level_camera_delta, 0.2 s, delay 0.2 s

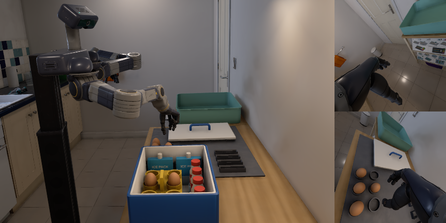R -16 470 1367, 0 100 0, 54 0 84, 51, tips 15 14 125, 24 80 126, 6 80 126, -10 40 66, -22 39 60. L -403 340 2038, 0 100 0, -58 0 -81, 96, tips 15 12 123, 21 -106 124, 4 -106 125, -13 -107 122, -28 -104 102. Base. Camera 612, -1 27 96, 100 4 0

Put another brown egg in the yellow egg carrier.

R499553533500500500501t500500500i500500500m500500500r500500499l500500500 L500500500 B500500500
